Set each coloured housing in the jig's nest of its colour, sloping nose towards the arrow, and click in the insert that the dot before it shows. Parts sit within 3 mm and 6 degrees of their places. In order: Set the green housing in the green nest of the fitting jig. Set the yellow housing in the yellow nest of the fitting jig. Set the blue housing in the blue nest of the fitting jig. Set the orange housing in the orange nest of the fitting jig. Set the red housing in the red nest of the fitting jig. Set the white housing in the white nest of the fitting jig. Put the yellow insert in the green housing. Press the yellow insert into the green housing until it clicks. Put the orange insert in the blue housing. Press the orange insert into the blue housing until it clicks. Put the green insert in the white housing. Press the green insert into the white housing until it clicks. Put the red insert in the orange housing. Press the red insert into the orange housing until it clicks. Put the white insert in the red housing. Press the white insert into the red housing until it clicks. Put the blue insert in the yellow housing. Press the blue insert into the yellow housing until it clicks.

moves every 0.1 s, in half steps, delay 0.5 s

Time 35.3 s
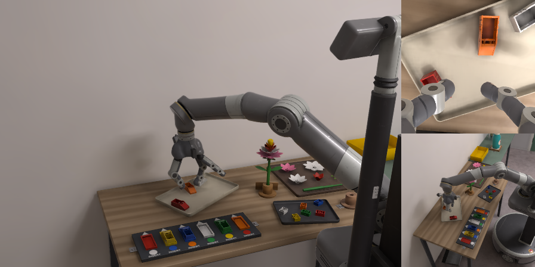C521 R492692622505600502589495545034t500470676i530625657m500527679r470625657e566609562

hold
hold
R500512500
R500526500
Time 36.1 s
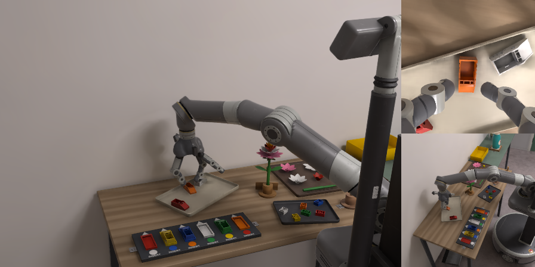C521 R492697637505600502588495548034t500470676i530625657m500527679r470625657e564619572

hold
R500500500
Rt500506499m500495499
R500502500m500494499
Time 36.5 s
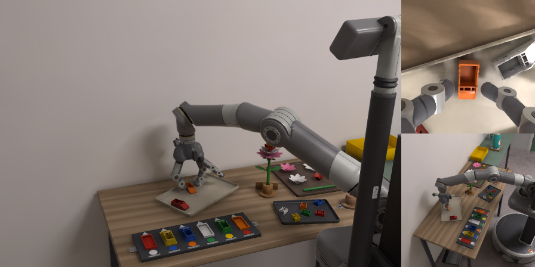C521 R492703637505600502588495548034t500470676i530625657m500527679r470625657e563620572

Rt500506500m500494500
Rt500501500m500499500
Rt500503499i500497503m500496499r500497503
Ri500494505r500494505
Rt500504499i500494505m500495499r500494505
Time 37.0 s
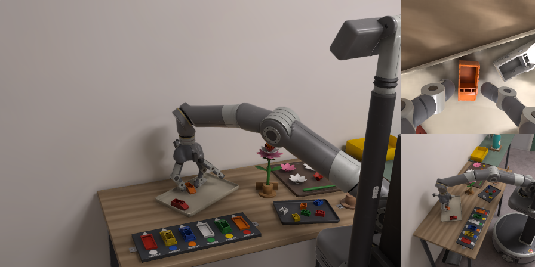C521 R492703636504600502588495548033t500471676i530625657m500527678r470625657e563620572

hold
R500488500i500495504r500495504
R500472500i500494504r500494504
R502456499502498499500
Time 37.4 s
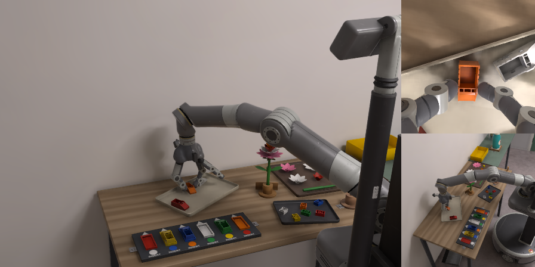C521 R492703636504600502588495548024t500475676i530624658m500522678r470624658e563620572

R505450497502494499500
R511456485501480502500i500497502m500495498r500497502
R520466473501464502500
R530480459500444500500
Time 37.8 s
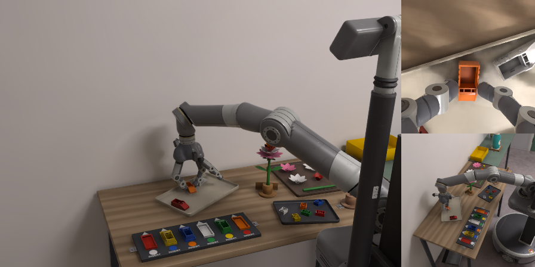C521 R492701636504600502588495548023t500476676i530617663m500522678r470617663e563620572

R534494448500430500500
R538500443501424502500
R540498442501420502500
R543498443501420502500
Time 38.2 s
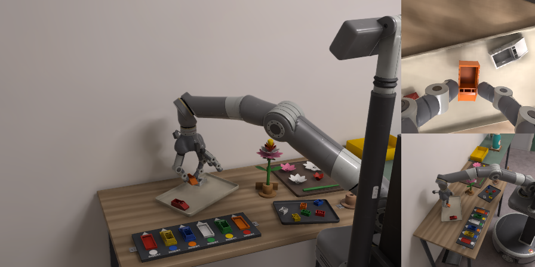C521 R493692634504600504582495557023t500476676i530612667m500522678r470612667e565615569

R543500443500420503500
R543498443498420501500
R541498444498420501500
R541500444498420501500
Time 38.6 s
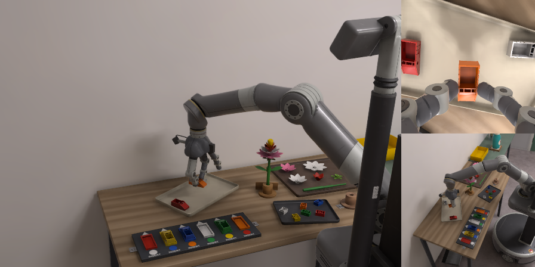C521 R501690623500600506540495592023t500476676i530610668m500522678r470610668e576599562

R542500445498420501500
R541500444498420501500
R539498445497420500500
R539498445496420501500
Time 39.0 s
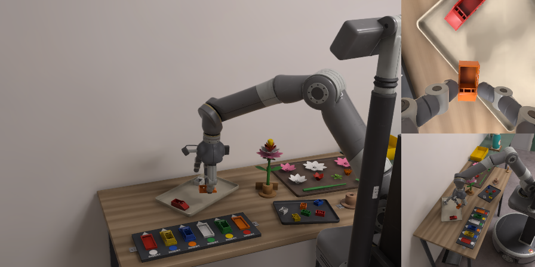C521 R510690610495600505478494597023t500476676i530610668m500522678r470610668e589586557

R539500445496420501500
R541504444497420500500
R539508445496422498500
R536512450496428498500
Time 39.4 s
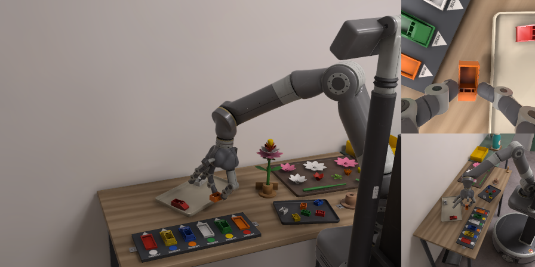C521 R520690597492600500425494566023t500476676i530610668m500522678r470610668e601579553

R529514458497440500500
R520510469497458500500
R513508484499474498500
R505506494499488498500
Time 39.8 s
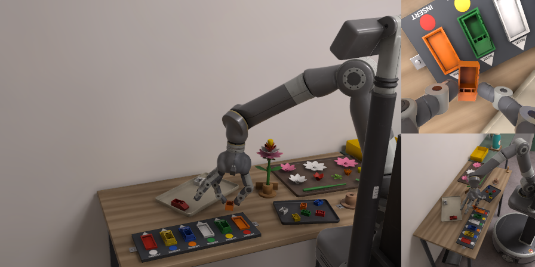C521 R529691584494600493401494509023t500476676i530610668m500522678r470610668e610575550

hold
hold
R502516499
R503532498502500499500
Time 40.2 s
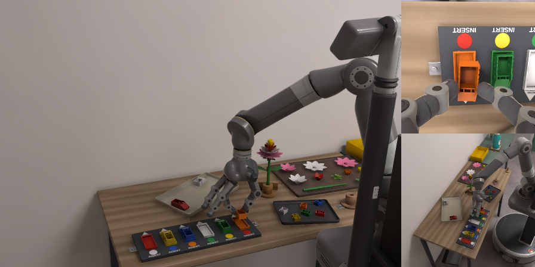C521 R535693576497599490405494469023t500476676i530610668m500522678r470610668e613574547

R502530499
R500520500
R501510502
R500504503501500502500
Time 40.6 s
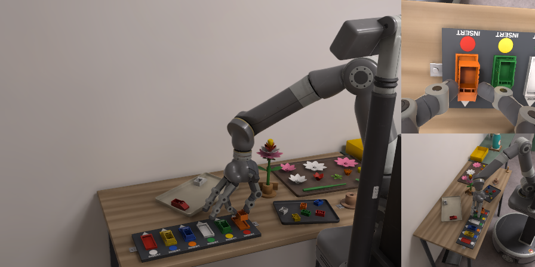C521 R535694576498599490406495466023t500476676i530610668m500522678r470610668e613574548

R500502500511500505500
R501502494516500506500
R501500494511498505500
R502500499504498502500
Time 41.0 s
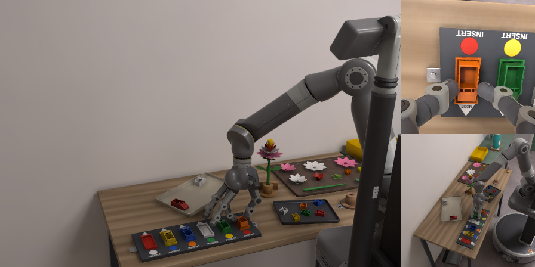C521 R535700575499600490406496466023t500476676i530610668m500522678r470610668e611575550

hold
hold
R500500500t500502499m500497499
R500502500t500501500m500499500
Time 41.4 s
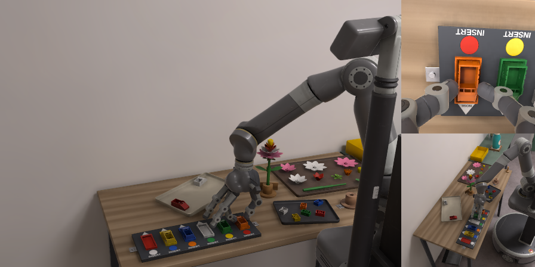C521 R535701575496600498406495465023t500476676i530610668m500522678r470610668e612574547

Rt500499500m500501500
Rt500498500m500502500
Rt500496500m500503500
Rt500496500m500504500
Ri500503498r500503498
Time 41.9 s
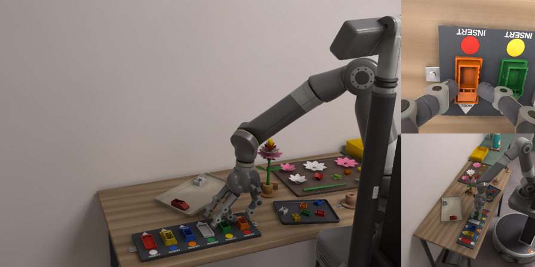C521 R535701575495600499407495465023t500476676i530610668m500522678r470610668e613574546

Rt500498500i500509494r500509494
R500492500i500511492r500511492
R500480500i500510492r500510492
R497466502
R490458507500498500500i500504497r500504497
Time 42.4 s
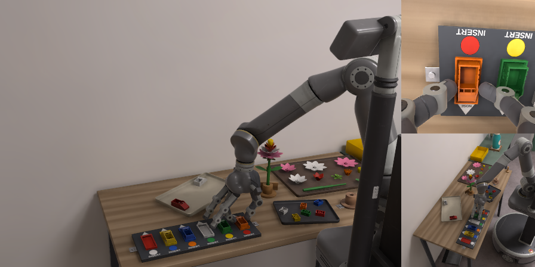C521 R535701575495600499407495465029t500472676i530610668m500525678r470610668e612574546

R473462517499490498500r500502498
R452472529500484500500i500501499r500501499
R430486543500476500500r500501499
R416494550500470500500i500502498r500504496
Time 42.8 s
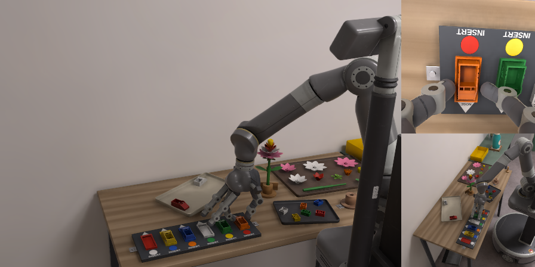C521 R535699575495600499407495465033t500471676i530620661m500527678r470620661e613573545

R406500557500470500500r500504496
R406500557500470500500
R405506556501468502500
R405512556501468502500r500504496
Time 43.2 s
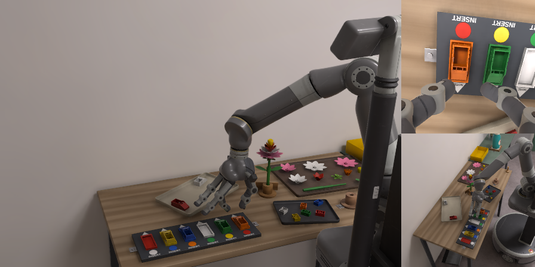C521 R529691579495600498409495458033t500471676i530623658m500527678r470622659e612574547

R411520554500470503500
R422526548500474503500
R443524533501480502500
R463518521501488502500
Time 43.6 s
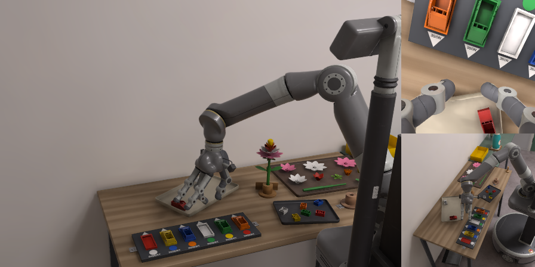C521 R509690591497600497421496438033t500471676i530622659m500527678r470622659e597584561

R483508510502494503500
R495502503
hold
hold
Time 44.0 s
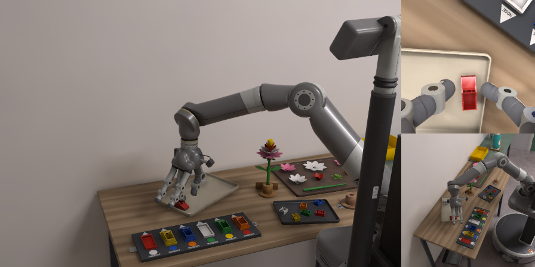C521 R489694603498600495438495422033t500471676i530622659m500527678r470622660e580601572

R500512500
R500524500
R501522502
R502510503
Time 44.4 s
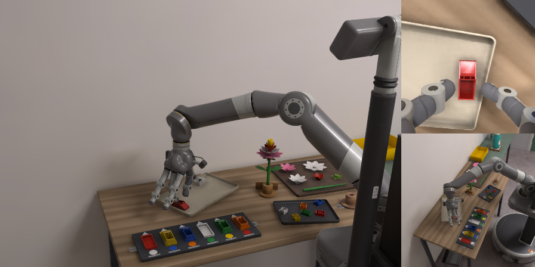C521 R484697606497600496443495418033t500471676i530622659m500527678r470622660e576606574

R507502510
R513502518
R514500520
R512500516
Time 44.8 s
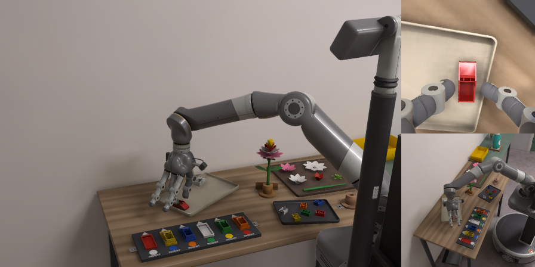C521 R484700606497600496443495418033t500471676i530622659m500527678r470622660e576607574

R504502502
R496504491
R493506490
R498508497
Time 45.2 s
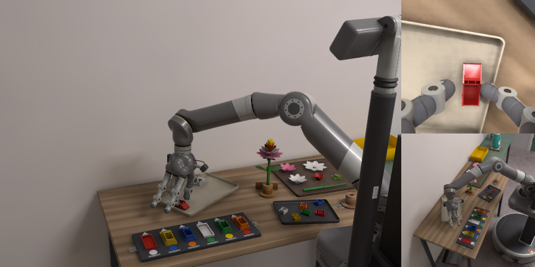C521 R486701608497600496443495418033t500471676i530622659m500527678r470622660e577607575

R500506500
hold
hold
hold
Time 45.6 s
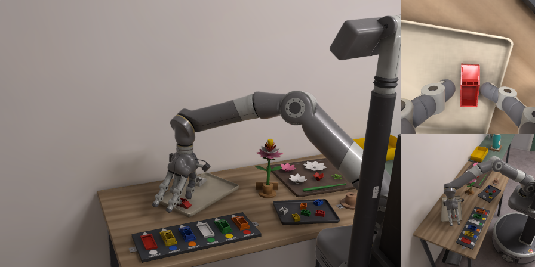C521 R486702609497600496443495418033t500471676i530622659m500527678r470622660e577607576

Rt500505500m500496500r500503497
R501502502m500495500
Rt500505500
R502502499t500502500m500499500
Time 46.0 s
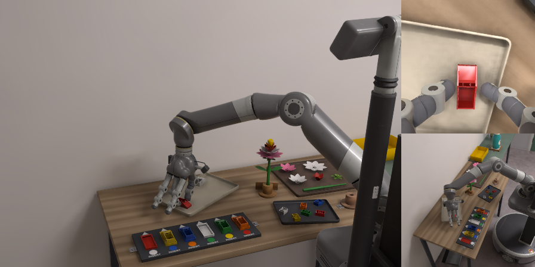C521 R486703608497600496443495418033t500471676i530622659m500527678r470622660e577607576

Rt500503499i500501499m500495499r500502498
Ri500498501r500499500
R500498500t500503499i500497503r500498502
R500486500t500503499i500497502r500499501
R500472500i500499500r500500499
R500458500500502500500i500499500r500500499
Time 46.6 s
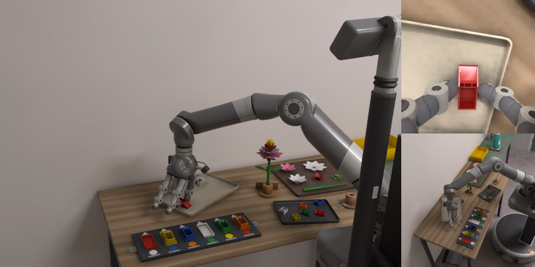C521 R486703608497600496443495418025t500475676i530622659m500523678r470621660e577607576

R498450497500506500500i500495503
R495454489500520500500i500494504r500494504
R493468480500536500500
R488482469500552500500
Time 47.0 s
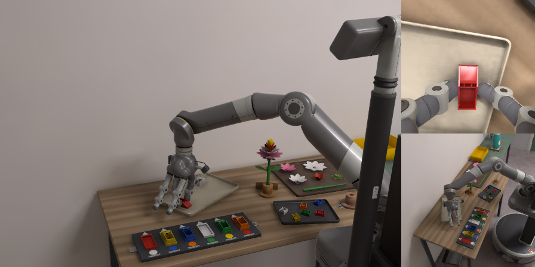C521 R486702608497600496443495418023t500475676i530618663m500522678r470617664e577607576

R485494462500566500500
R483500458503572500500
R483500458503574500500
R484500457503576500500
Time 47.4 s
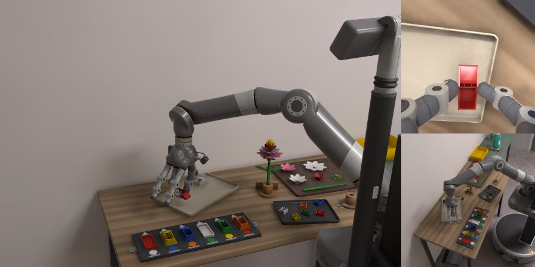C521 R486692607496600496437495423023t500476676i530613665m500522678r470616664e578604573

R483500458503576500500
R483498456501576502500
R483498456500578500500
R481500457502576499500
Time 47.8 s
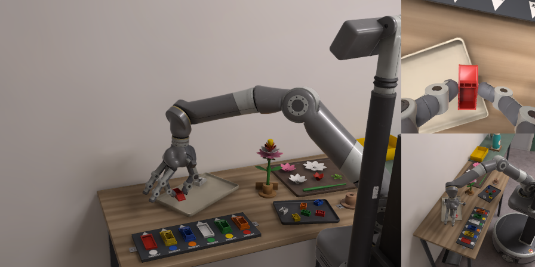C521 R482690599495600499408495461023t500476676i530611667m500522678r470611668e576600566

R481502457502576499500
R481500457502576499500
R483498458502576499500e471516456
R481500457502576499500e471518459
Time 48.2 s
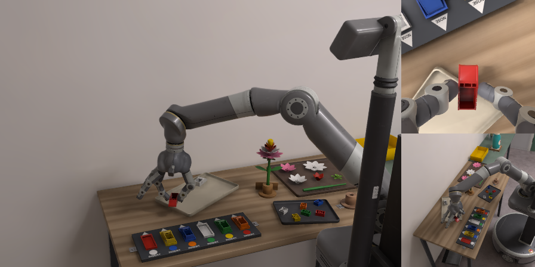C521 R478690590495600504402495519023t500476676i530611667m500522678r470611668e573599558

R481500457502576499500
R481500460502576499500
R483500458500576497500
R481500457499576498500
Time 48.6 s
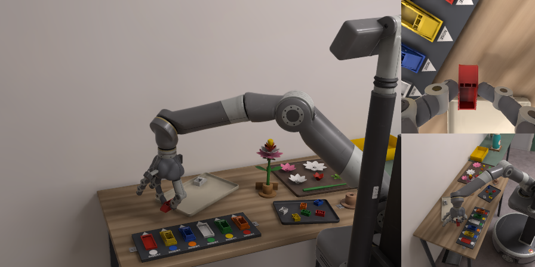C521 R474690580499600506429495571023t500476676i530611667m500522678r470611668e568601549

R483500458499576498500
R483500458499576498500
R480500458499576498500
R482504461499576498500
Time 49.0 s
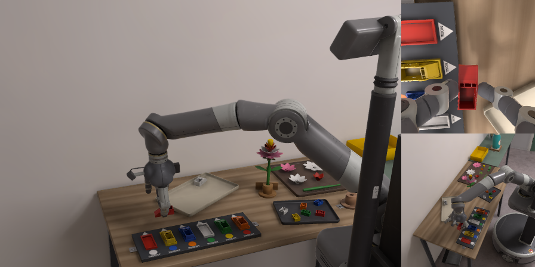C521 R470690571504600506482495598023t500476676i530611667m500522678r470611668e562605541

R484508460499574498500
R486510463499568498500
R487514468498558501500
R491512480498542501500
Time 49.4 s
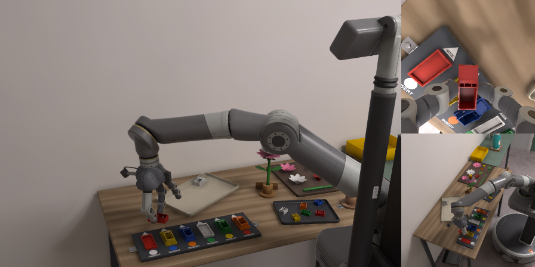C521 R466690561509600502540495591023t500476676i530611667m500522678r470611668e556612536

R496508488500524500500
R498504494500510500500
hold
hold
